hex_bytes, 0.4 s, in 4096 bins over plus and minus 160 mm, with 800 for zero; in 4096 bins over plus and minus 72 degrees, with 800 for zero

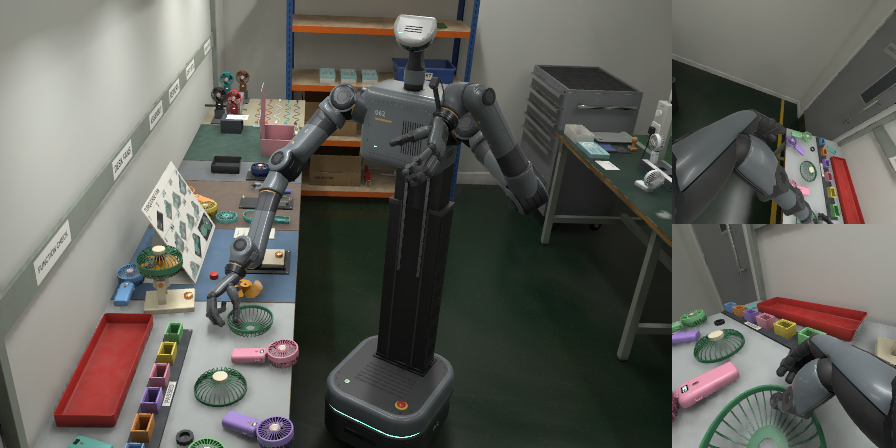R -266 1082 1546, 30 76 -57, -89 0 -46, 24, tips 16 26 124, 25 67 124, 6 67 125, -13 40 67. L 181 544 1477, -85 53 -3, -25 -35 90, 96, tips 17 13 122, 29 -106 123, 6 -107 125, -18 -107 121. Base. Camera 1128, 2 44 90, 100 -4 0

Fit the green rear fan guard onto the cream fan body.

7CC7F2861800800800C01800800800800800800800800800800800800800800800800800800000800800800800800800800800800800800800800800800
